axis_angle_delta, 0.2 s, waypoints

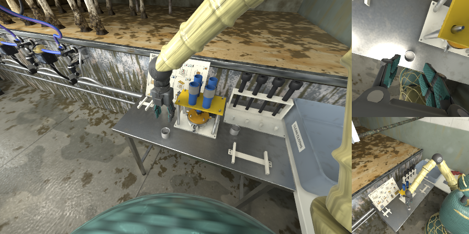R 587 107 166, 0 0 -100, -26 -97 0, 58. Camera 131 8 622, 70 7 -71, 10 -100 0

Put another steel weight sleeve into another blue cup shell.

position: -0.1 0.3 -5.3; rotation: 0.78 -0.63 -0.01 0.3
